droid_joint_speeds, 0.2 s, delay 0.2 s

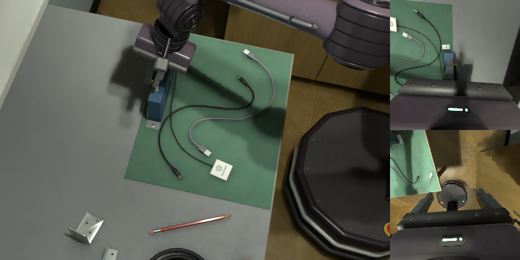R joints 133 18 -120 91 -76 40 157, 503 -92 1052, 0 0 -100, 0 -100 0, 110. L joints 109 20 -130 55 -68 18 35, 683 279 923, 21 16 -97, 98 -4 20, 8. Torso joints 670. Camera 496 846 1834, 7 -46 -88, -96 -26 6

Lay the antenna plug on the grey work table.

[-0.01, 0.00, 0.00, 0.00, 0.01, -0.01, 0.00, 0.00, 0.00, 0.55, 0.13, 0.54, 0.36, -0.69, -1.15, 1.00, 0.003]
